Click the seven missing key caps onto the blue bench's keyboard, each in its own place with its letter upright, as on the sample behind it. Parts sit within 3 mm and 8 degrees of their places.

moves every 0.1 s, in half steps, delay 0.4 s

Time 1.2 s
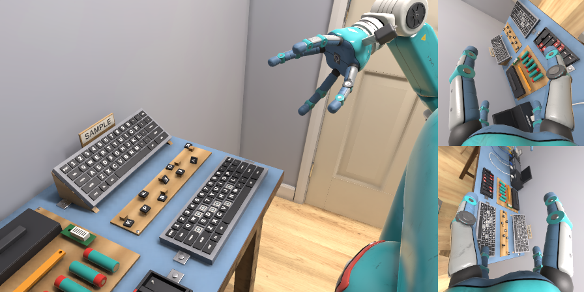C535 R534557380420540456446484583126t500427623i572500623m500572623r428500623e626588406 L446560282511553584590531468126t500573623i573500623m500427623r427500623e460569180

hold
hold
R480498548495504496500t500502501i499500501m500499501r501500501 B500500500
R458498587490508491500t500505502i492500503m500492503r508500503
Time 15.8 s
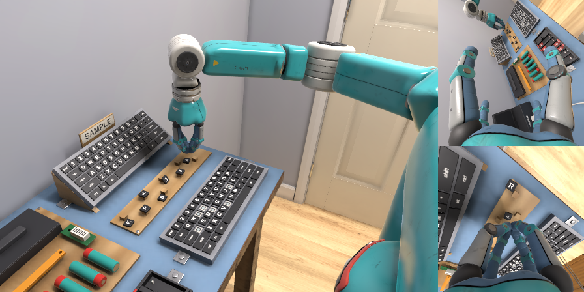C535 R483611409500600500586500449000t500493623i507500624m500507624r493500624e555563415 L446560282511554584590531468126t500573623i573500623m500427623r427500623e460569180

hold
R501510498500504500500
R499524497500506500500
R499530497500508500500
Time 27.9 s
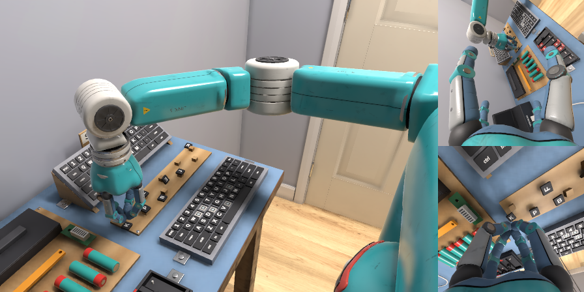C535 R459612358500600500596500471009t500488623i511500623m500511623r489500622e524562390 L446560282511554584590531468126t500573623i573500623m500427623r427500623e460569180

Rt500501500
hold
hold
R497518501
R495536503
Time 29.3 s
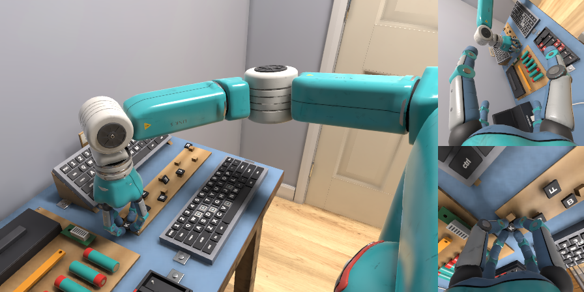C535 R458620359500600500594500466017t500485623i515500623m500515623r485500623e524567389 L446560282511554584590531468126t500573623i573500623m500427623r427500623e460569180

Rt500504498i494500497m500493497r506500497
Rt500506497i491500495m500490495r509500495
Rt500506497
Rm500492496
R502498501i495500498
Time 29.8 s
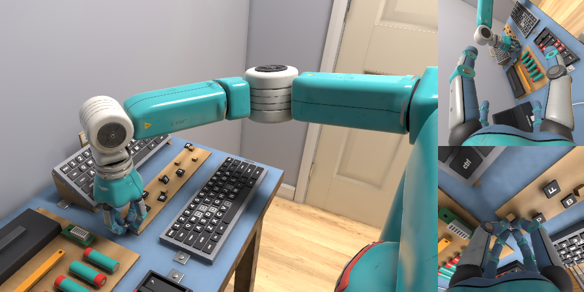C535 R458620359500600500594500466012t500488623i513500623m500513623r488500624e524567389 L446560282511553584590531468126t500573623i573500623m500427623r427500623e460569180

R502496501t500503499i493500497m500494497r507500497
R500492500
R501486498r507500496
R503478499t500503498
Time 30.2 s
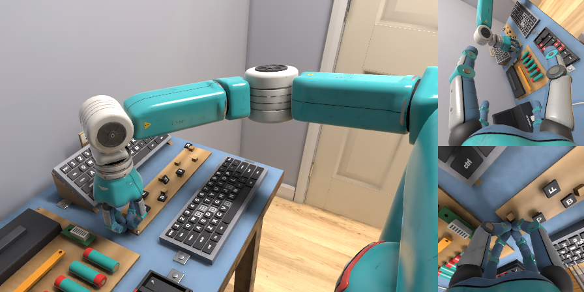C535 R458620359500600500594500466004t500492621i510500622m500509622r491500622e524567389 L446560282511553584590531468126t500573623i573500623m500427623r427500623e460569180

R503476499m500494497
R502478501
R500484500
hold
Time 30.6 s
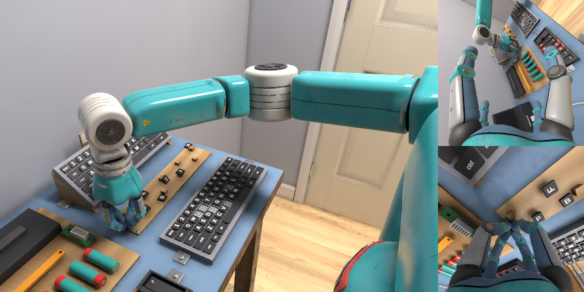C535 R458618359500600500594500466004t500491622i510500622m500509622r491500622e524565389 L445560282511553584590531468126t500573623i573500623m500427623r427500623e460569180

hold
R503498499
hold
R504498501t500504498i492500496m500493496r508500496
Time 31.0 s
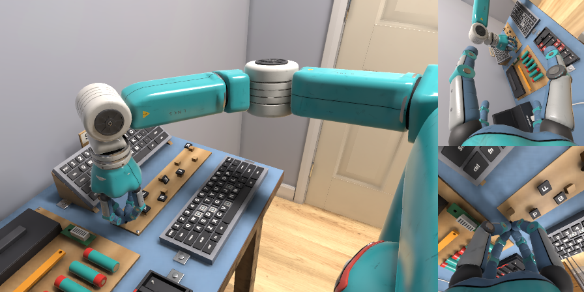C535 R458615359500600500594500466004t500491622i510500622m500509622r491500622e523564389 L445560282511554584590531468126t500573623i573500623m500427623r427500623e460569180

R518494508
R534492518500502500500i491500495r509500495
R554492528500504500500t500505497
R568490537500504500500
R579490543500504500500e564512561
R584492545500506500500e571512559
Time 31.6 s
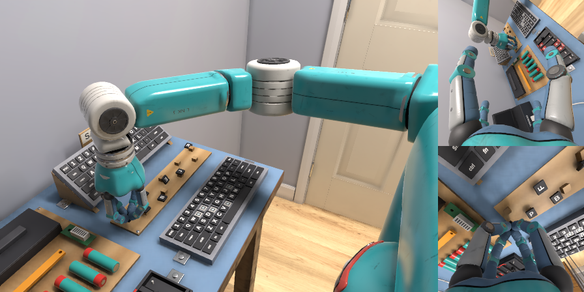C535 R460614360500600500594500465004t500491622i510500622m500509622r491500622e525564391 L445560282511553584590531468126t500573623i573500623m500427623r427500623e460569180

R586494545500506500500e576504557
R586496545501504498500
R585500547499504497500
R584500547498506499500
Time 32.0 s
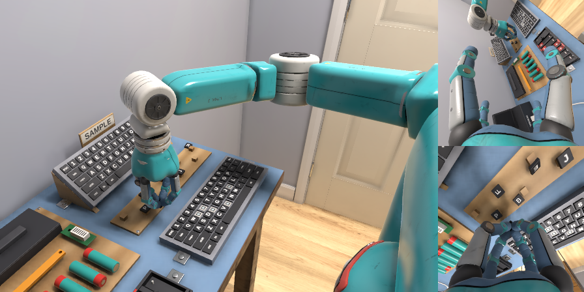C535 R477613370500600500592501462004t500491622i510500622m500509622r491500622e540566406 L445560282511553584590531468126t500573623i573500623m500427623r427500623e460569180

R575502540500506500500
R561502531
R545502523501502498500
R530502516
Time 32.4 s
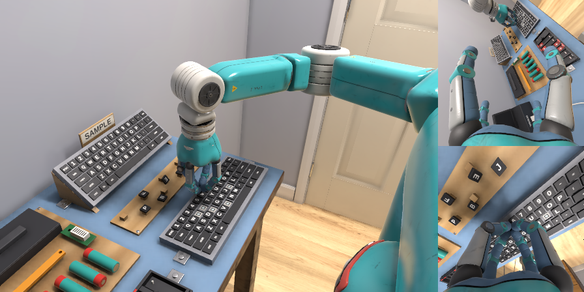C535 R496613380500600500591500458004t500491622i510500622m500509622r491500622e558565417 L445560282511553584590531468126t500573623i573500623m500427623r427500623e460569180

R516500508500502500500
hold
hold
hold
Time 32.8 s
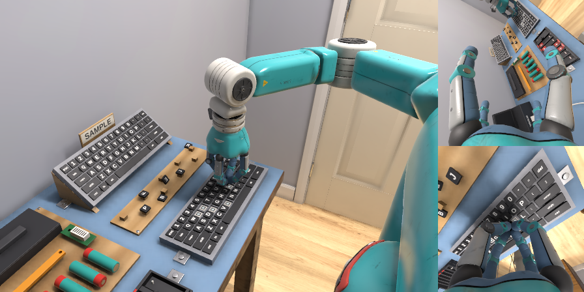C535 R506614386500600500590500456004t500491622i510500622m500509622r491500622e569564421 L446560282511553584590531468126t500573623i573500623m500427623r427500623e460569180

hold
R501504498
R501512498
R501514498
R500510500
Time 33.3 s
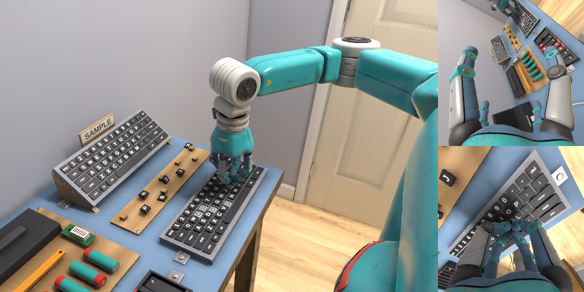C535 R507614386500600500590500456004t500491622i510500622m500509622r491500622e570563421 L445560282511554584590531468126t500573623i573500623m500427623r427500623e460569180

R500508500
R501508498
R501508498
hold
